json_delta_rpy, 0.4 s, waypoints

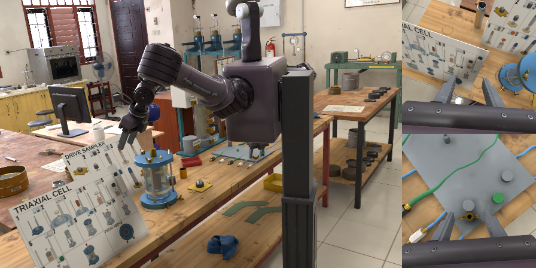R 218 -614 35, 27 -31 -91, -75 -66 0, 55. L 457 246 376, 50 0 -87, 0 -100 0, 50. Base. Camera -298 1284 759, 39 -88 -28, -92 -38 -8

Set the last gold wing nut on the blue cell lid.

{"right": {"position": {"x": -1.5, "y": 0.6, "z": -3.1}, "rotation": {"roll": 0.4, "pitch": -0.3, "yaw": -0.1}, "grip": 0.14}, "left": {"position": {"x": -0.3, "y": 0.3, "z": -0.2}, "rotation": {"roll": -0.1, "pitch": 0.0, "yaw": 0.0}}, "base": {"forward": 0.1, "left": 0.0, "turn_left": 0.0}}
